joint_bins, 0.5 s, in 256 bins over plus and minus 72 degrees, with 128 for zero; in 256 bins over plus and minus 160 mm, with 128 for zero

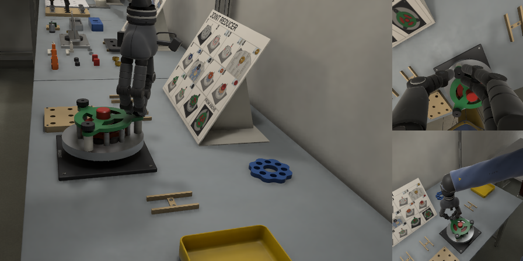R joints -5 147 -4 121 -45 41 -82, 561 -503 119, 0 0 -100, -75 -66 0, 14, tips 0 -18 176, 15 18 178, -15 18 178. Torso joints 410. Base. Camera 140 -1259 450, 56 72 -41, 81 -58 8

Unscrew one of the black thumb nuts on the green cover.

129 128 128 129 128 128 38 0 128 128 128 128 128 128 128 128 128 128 128 128 128
